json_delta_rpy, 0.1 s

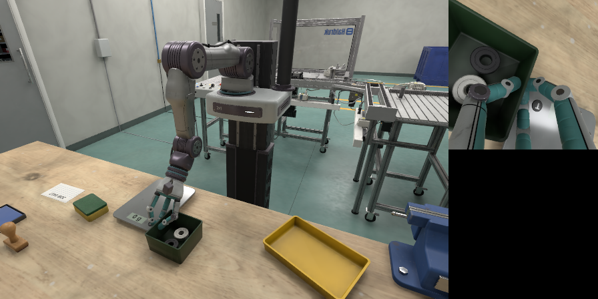R 530 -14 925, 69 -2 -73, -3 -100 0, 2, tips 0 -10 121, 6 3 120, -5 3 119. Camera 879 370 1382, -80 -41 -44, -45 89 -2

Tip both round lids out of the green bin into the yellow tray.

{"arm": {"position": {"x": 0.3, "y": 0.1, "z": -0.9}, "grip": 0.02}}
